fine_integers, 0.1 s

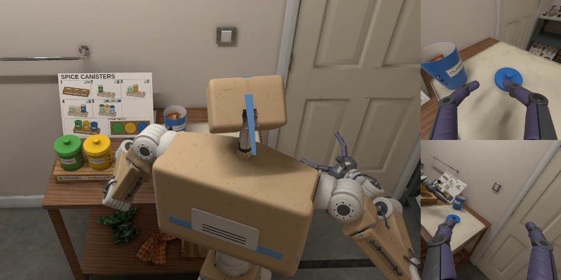R 357 -179 374, 66 75 -7, 70 -57 43, 126, tips 0 -74 146, 0 74 147. L 421 381 137, 81 -30 -50, -35 -94 0, 43, tips 0 30 146, 0 -29 147. Base. Camera -784 -208 1457, 67 25 -70, 37 -93 1
35666,-17944,37405,-16920,-12736,-19297,12610,0,-7438,14612,0,7364,14674,42141,38065,13696,25407,-4585,14580,4303,0,3038,14629,0,-2925,14688,0,0,0

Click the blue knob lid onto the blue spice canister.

35672,-17945,37402,-16902,-12734,-19306,12610,0,-7436,14613,0,7360,14675,45028,33534,11228,24767,-5822,14200,4348,0,3051,14635,0,-2956,14695,-4,19,0
